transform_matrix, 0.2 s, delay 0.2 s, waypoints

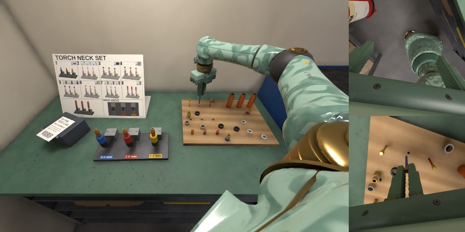R 519 -529 108, -1 -1 -100, -18 -98 1, 7. L 383 290 299, 0 0 -100, 0 -100 0, 110. Base. Head -40 44. Camera 155 -53 515, 55 -46 -69, -64 -77 0
right matrix: 0.984 -0.176 -0.012 0.519 -0.176 -0.984 -0.010 -0.529 -0.010 0.012 -1.000 0.108; gripper: 0.007
left matrix: 1.000 0.002 0.000 0.383 0.002 -1.000 -0.001 0.290 0.000 0.001 -1.000 0.299; gripper: 0.110
base: 0.000 0.000 0.000
head: -0.698 0.766

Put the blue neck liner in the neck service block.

right matrix: 0.984 -0.176 -0.016 0.521 -0.176 -0.984 -0.016 -0.485 -0.013 0.018 -1.000 0.126; gripper: 0.000
left matrix: 1.000 0.001 0.000 0.383 0.001 -1.000 -0.001 0.291 0.000 0.001 -1.000 0.299
base: 0.000 0.000 0.001
head: -0.694 0.767
